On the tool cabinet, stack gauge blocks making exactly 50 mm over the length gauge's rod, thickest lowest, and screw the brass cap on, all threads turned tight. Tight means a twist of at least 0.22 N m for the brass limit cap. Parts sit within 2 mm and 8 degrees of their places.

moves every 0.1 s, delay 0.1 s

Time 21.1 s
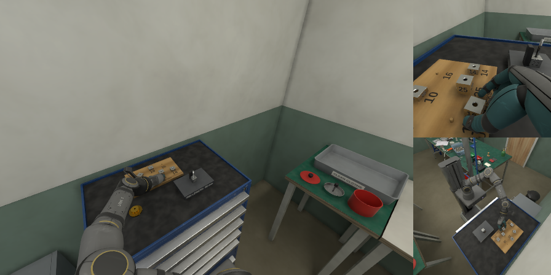C532 R442642386471575560590500544022t513515605i513564606m505536563e458586274

hold
Rt500503500i500497500
Rt500509500i500491500
Rt500502500i500497500
Rt501508498i501492498m500500499
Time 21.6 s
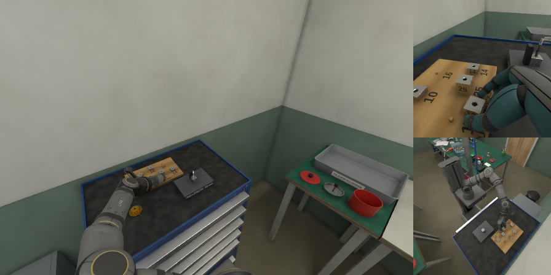C532 R442642386470574560590500544018t513518605i513560606m505536563e459586274

Rt500504500i500496500m500500499
Ri499496500m499500500
Rt500501500i500499500
Rt501508497i501492497m500500498
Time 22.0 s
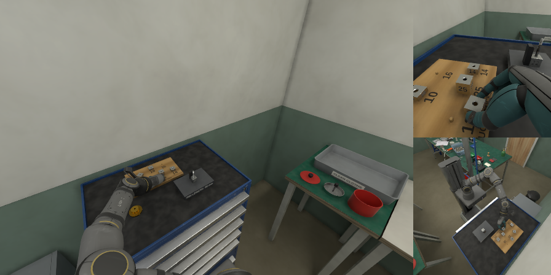C532 R442642386470574560590500544012t513522605i513556606m505536562e459586274

Rt501515495i502486495
Rt501516495i502486495m501500497
R501498501t501516495i502485495m500500497
R501489501
R502479501m500500497
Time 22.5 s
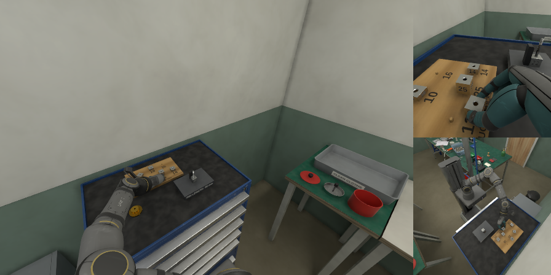C532 R442642386470574560590500544009t512523604i513554605m505537558e459586274

R509467500500499500500
R521460500500498500500
R538462500500496500500m500500498
R554468499500494500500
